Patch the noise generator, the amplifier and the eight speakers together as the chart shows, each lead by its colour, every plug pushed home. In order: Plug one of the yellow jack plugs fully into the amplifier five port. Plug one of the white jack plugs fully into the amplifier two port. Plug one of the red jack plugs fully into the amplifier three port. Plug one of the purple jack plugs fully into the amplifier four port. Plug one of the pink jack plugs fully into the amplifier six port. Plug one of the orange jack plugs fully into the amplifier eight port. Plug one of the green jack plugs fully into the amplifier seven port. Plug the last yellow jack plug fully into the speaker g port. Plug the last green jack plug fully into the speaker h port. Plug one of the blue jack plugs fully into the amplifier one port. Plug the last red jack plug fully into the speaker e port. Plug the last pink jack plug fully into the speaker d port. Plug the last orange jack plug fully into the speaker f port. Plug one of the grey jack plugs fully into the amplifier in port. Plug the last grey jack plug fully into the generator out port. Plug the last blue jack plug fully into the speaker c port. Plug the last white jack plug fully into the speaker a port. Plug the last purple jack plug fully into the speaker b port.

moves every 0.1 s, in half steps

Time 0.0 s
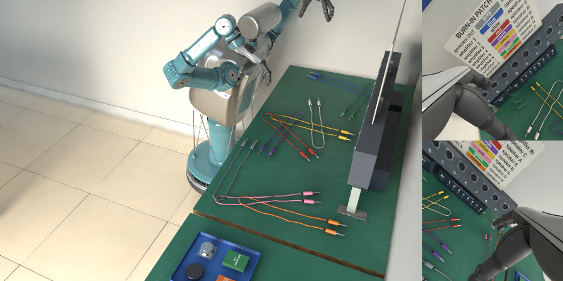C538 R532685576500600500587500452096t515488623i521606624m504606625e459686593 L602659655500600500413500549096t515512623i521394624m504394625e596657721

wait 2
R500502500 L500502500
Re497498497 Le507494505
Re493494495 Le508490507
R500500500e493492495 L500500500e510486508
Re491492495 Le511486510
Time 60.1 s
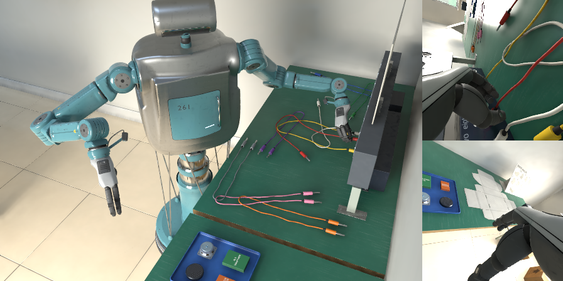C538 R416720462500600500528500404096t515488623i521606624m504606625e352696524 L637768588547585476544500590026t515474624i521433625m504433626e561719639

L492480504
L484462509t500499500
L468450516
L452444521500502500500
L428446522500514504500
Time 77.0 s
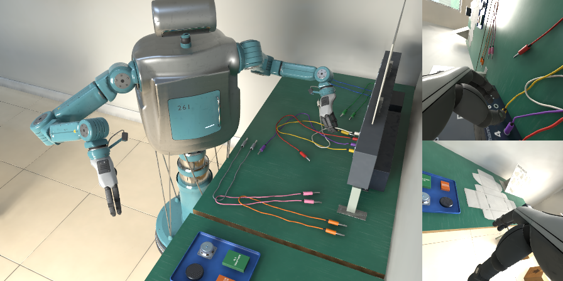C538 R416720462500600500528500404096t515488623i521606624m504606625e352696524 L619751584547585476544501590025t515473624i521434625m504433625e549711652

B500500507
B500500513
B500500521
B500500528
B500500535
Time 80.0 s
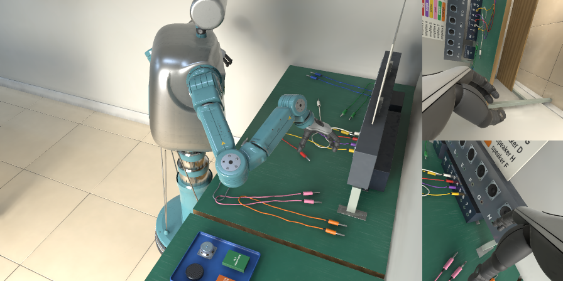C538 R583720515500600500600500508096t515488623i521606624m504606625e509696465 L506751738534585541422501562025t515473624i521434625m504433625e425711684

B500500535
B500500528
B500500521
B500500514
B500500507
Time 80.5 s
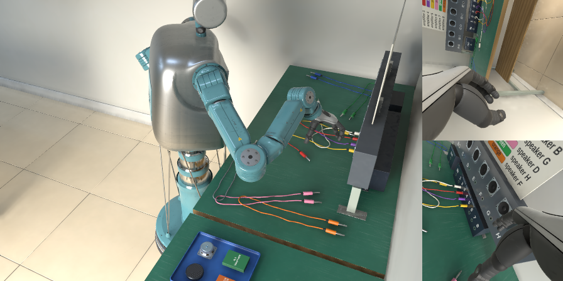C538 R590720527500600500598500518096t515488623i521606624m504606625e521696470 L491751742529585544416501554025t515473624i521434625m504433625e416711680

hold
hold
hold
hold
R497508497500490500500t500504501i500497501m500496500
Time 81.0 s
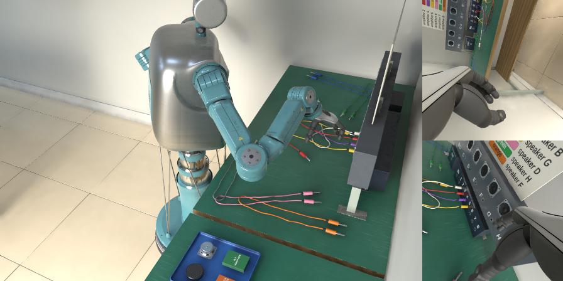C538 R590720527500600500598500519096t515488623i521606624m504606625e522696470 L491752742529585545416501554025t515473624i521434625m504433625e416711680

R494520493498478499500t500509501i500491501m500491500
R492532488499464497500t500511501i500489501m500488500
R488542485499454497500t500513500i500488500m500488500
R486550480499446497500t500512500i500489500m500488500e454500487
R484552479499442497500t500512500i500489500m500488500
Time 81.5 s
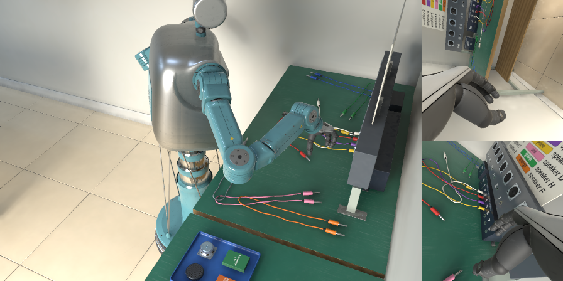C538 R587730524502600499584499554068t515505624i521588626m504589625e512694466 L491752742529585544416501554025t515473624i521434625m504433625e416711680

R484554479499440497500t500513500i500489500m500488500
R484554479500440496500t500513500i500489500m500488500
R486554480500440496500t500511500i500488500m500488500
R486556480500438496500t500509500i500488500m500488500
R486554480501438498500t500509500i500494500m500495500
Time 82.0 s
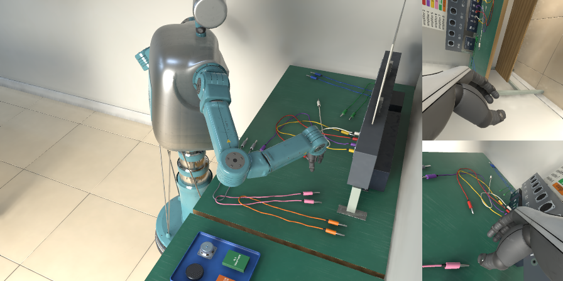C538 R583745518505600501544497590034t515522624i521571626m504570625e508697466 L491751742529585544416501554025t515473624i521434625m504433625e416711680

R484556479501440498500t500502500i500494500m500495500
R486560480500442496500t500503500m500497500
R487564482500448496500t500503499i500496499m500498499
R492560488501466498500t501517496i500489497m500494498
R496552494500484500500t500502500i500498500m500499500
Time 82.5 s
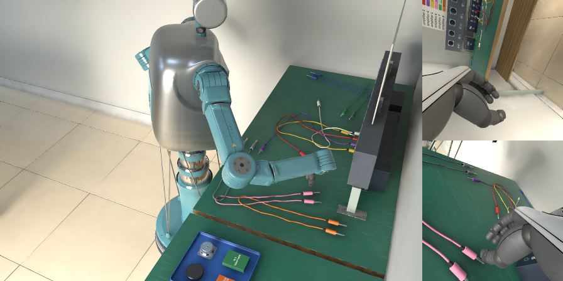C538 R580760514506600505504495600015t516533623i521561624m504565624e512704471 L491751742529585545416501554025t515473624i521434625m504433625e416711680

R498532499t501509498i500494499m500496500
R500512500t499493502i500506501m500502501
hold
hold
R497516501500498500500
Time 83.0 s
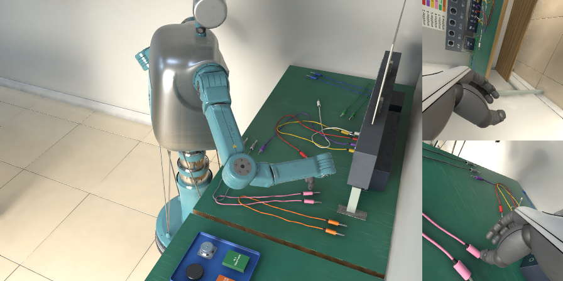C538 R580763514506600505502495600023t515528624i521566625m504566625e512706472 L491751742529585545416501554025t515473624i521434625m504433625e416711680

R496532500500496500500
R494540500500494500500
R496540499498494499500
R496534500
R497524501500498500500
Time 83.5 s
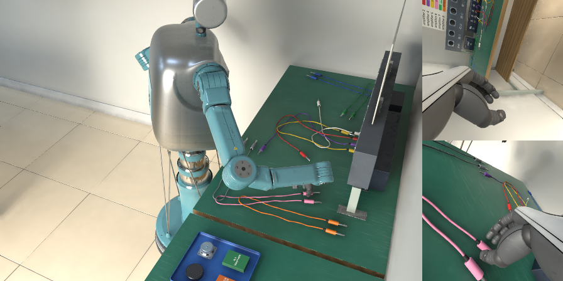C538 R579773514506600504498496600024t515528625i521566625m504566625e513710475 L491751742529585545416501554025t515473624i521434625m504433625e416711680

R498518499
R500516500
R500510500
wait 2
Rt500504500i500499500m500498500
R500504500t500506500i500496500m500495500
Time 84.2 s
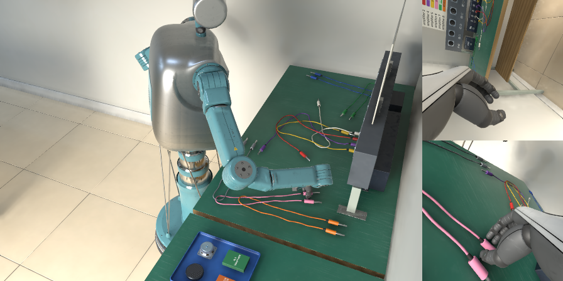C538 R579775514506600504498496600023t515528625i521566625m504566625e513712476 L491752742529585545416501554025t515473624i521434625m504433625e416711680

Rt500506500
Rt500506499i500496500m500495500
Rt500507499i500496500m500495500
Ri500496500m500495500
Ri500496500m500495500
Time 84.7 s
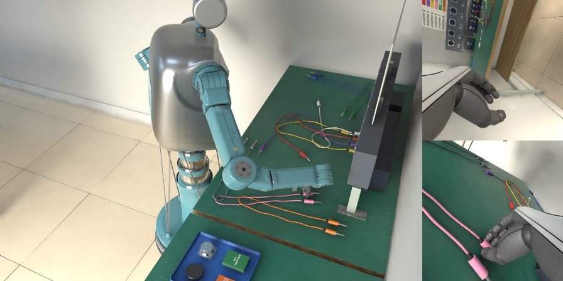C538 R579775514506600504498496600012t515533625i521560625m504559626e513712476 L491752742529585545416501554025t515473624i521434625m504433625e416711680

Rt501500500i500496500m500500499
Rt501504499i500499500m500498499
Rt501512496i500495498m500496498
Rt502518494i499492497m500494498
Rt502520493i499490496m500494497
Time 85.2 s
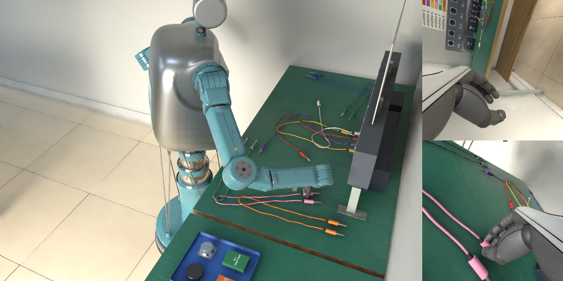C538 R579775514506600504498496600008t515535624i521558625m504558625e513712476 L491751742529585545416501554025t515473624i521434625m504433625e416711680

R500500500t502518494m500493497
R500486500
R500466500
R500448500
R502438505500502500500
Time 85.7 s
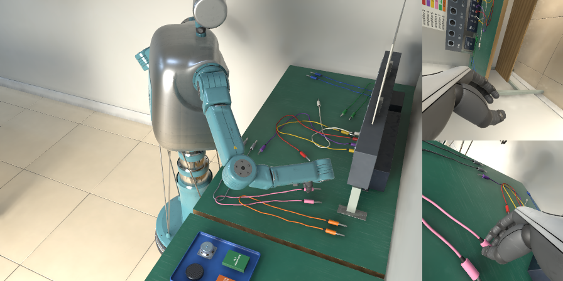C538 R579767514506600504498496600008t515535624i521558625m503558625e513709474 L491751742529585545416501554025t515473624i521434625m504433625e416711680

R517436530500508500500
R534444557500514500500
R550466583500520500500
R560486597502526501500
R565496607503528499500
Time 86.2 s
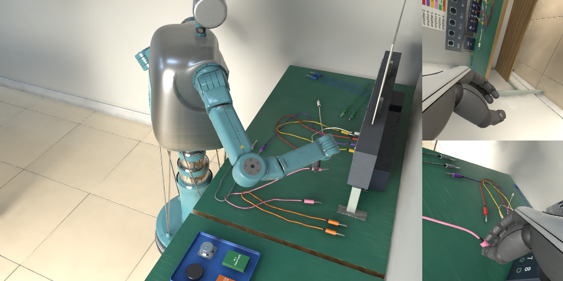C538 R590757533506600503515496599008t515535624i521558625m503558625e520711478 L491751742529585545416501554025t515473624i521434625m504433625e416711680

R565498607501528498500
R565498607501528498500
R565500605501528498500
R567506595501526498500
R568514576501522498500
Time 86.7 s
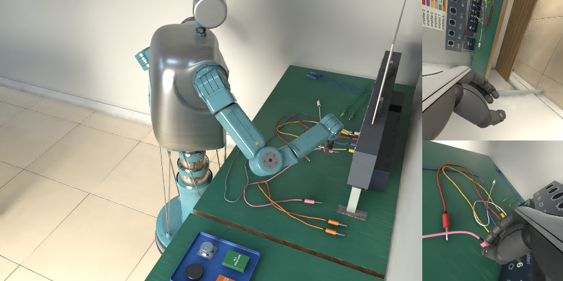C538 R606758557508600502536496593008t515535624i521558625m503558625e536719497 L491751742529585545416501554025t515473624i521434625m504433625e416711680

R562528545500516500500
R558538515500510500500
R547540494
R536534488
R521520491
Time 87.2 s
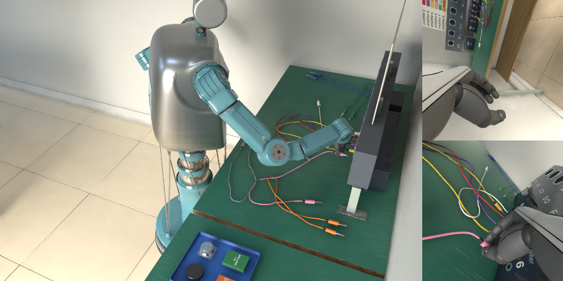C538 R620767562507600501543496590008t515535624i521558625m503558625e544720509 L491751742529585545416501554025t515473624i521434625m504433625e416711680

Rt501517494i500490496
hold
hold
R504500495500496500500
R509498493500494500500
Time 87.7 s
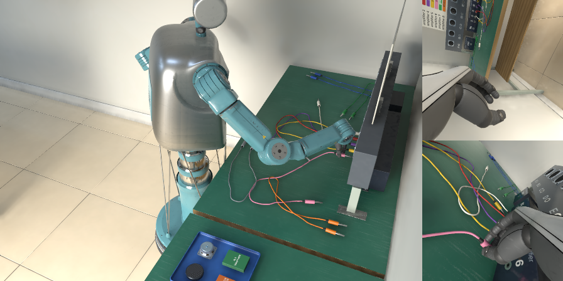C538 R621767561508600501542496591008t515535624i521558625m503558625e545720510 L491751742529585545416501554025t515473624i521434625m504433625e416711680

R514498492500494500500
R513498494
R513500494
R513500494
hold
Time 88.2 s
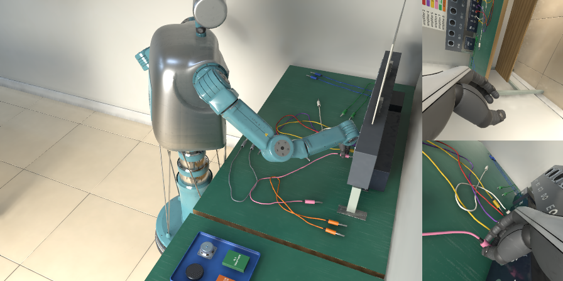C538 R625767559508600502540496592008t515535624i521558625m503558625e547718511 L491751742529585545416501554025t515473624i521434625m504433625e416711680

hold
hold
R506500496499500497500t501520492i499489495m501493497
R513500494498500495500t501521492i499488495m501492497
R515498495491500497500
R513500499483500500500
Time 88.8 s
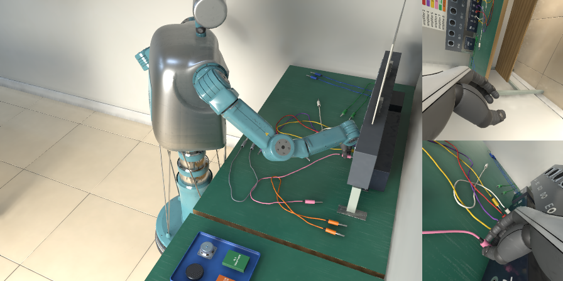C538 R626767559509600499540497592008t515535624i521558625m504558626e548717512 L491751742529585545416501554025t515473624i521434625m504433625e416711680

R512500502474500507500
R509500503468500512500
R509500505467500513500
R507500505469502514500
R504498501479502509500
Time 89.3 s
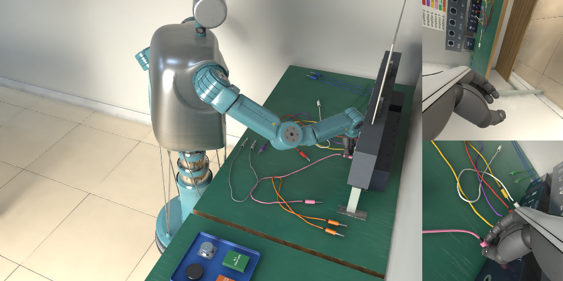C538 R628767559500597474539524589007t515535624i521558624m504557626e556710521 L491751742529585545416501554025t515473624i521434625m504433625e416711680

R502498501490500503500
hold
hold
hold
Rt500511497i500494498m500496498
R500500500t500501500i500500501m500500501
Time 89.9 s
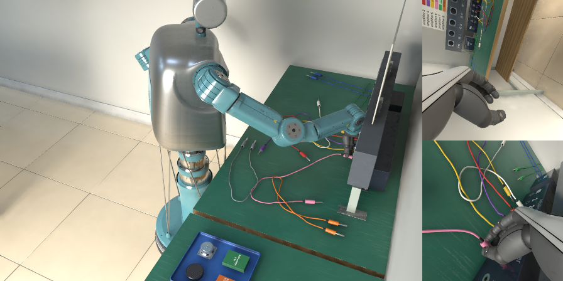C538 R628767559498595470538528588008t515535624i521558625m504558626e557709523 L491751742529585545416501554025t515473624i521434625m504433625e416711680

Rt500499500i500501500m500501500
R498500499501500498500t500499500i500502500m500502500
R493502502501498492500t500498499i500502499m500503499
R488502504502498484500t500498500i500503500m500503500
R483504506503496474500t500497500m500504500
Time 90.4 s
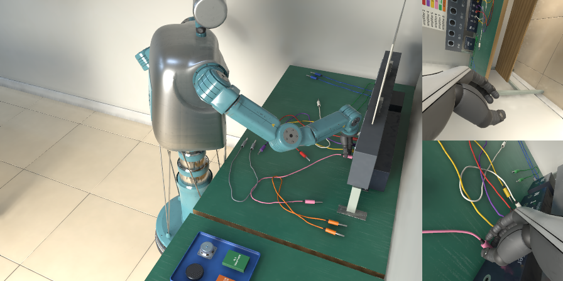C538 R627767559507595471540524589014t514532624i521561625m504560625e555712519 L491751742529585545416501554025t515473624i521434625m504433625e416711680

R478504507506496468500t500498500i500501500m500504500
R476504508506496466500t500499500i500499500m500504500
R478504509504498465500
R478504507504500465500i499500500
R478504507504500467500i500501500
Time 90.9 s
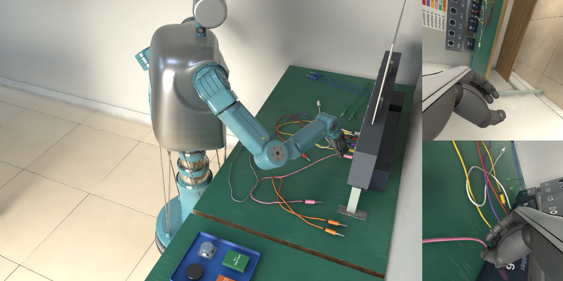C538 R622768561537590475543507590017t514530624i521561625m504564625e541721507 L491752742529585544416501554025t515473624i521434625m504433625e416711680

R481504506502500471500t501500500i500502500
R485504507502500477500
R492502504501500485500
Rm500499500
hold
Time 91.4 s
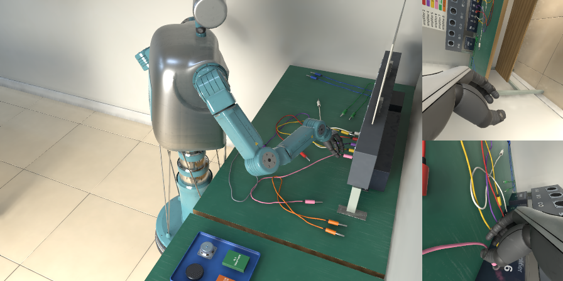C538 R620768562549584476543500590018t515530624i521563625m504563625e534725504 L491751742529585545416501554025t515473624i521434625m504433625e416711680

hold
Rt500502500i500499501m500497500
Rt500505500i500497501m500495500
Ri500496500m500495500
Rt500504500i500494500m500494500
Rt500504500i500494500m500494500
